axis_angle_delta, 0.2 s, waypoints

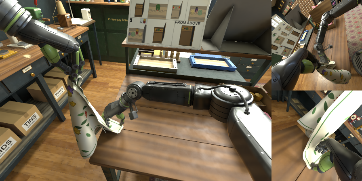R 461 119 26, 1 -1 -100, -7 100 -1, 46, tips 15 16 124, 21 77 126, 4 78 125, -13 78 121, -27 80 109. L 394 198 343, 1 0 -100, -44 90 -1, 0, tips 13 -54 120, 21 -48 124, 1 -55 128, -13 -47 122, -28 -49 109. Base. Head 0 40. Camera 108 27 537, 76 -1 -65, 0 -100 2

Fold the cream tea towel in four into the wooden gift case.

right position: -0.3 0.2 -0.7; rotation: 0.53 -0.81 -0.24 0.1; gripper: 4.6; thumb: 0.0 0.0 0.0; index: 0.0 0.0 0.0; middle: 0.0 0.0 0.0; ring: 0.0 0.0 0.0; little: 0.0 0.0 0.0
left position: 0.0 0.0 0.0; thumb: 0.6 -1.9 -1.1; index: -0.1 1.2 -0.6; middle: 0.3 1.4 -0.7; ring: 0.0 -0.1 0.0; little: 0.0 0.0 0.0
base: 0.0 0.0 0.0
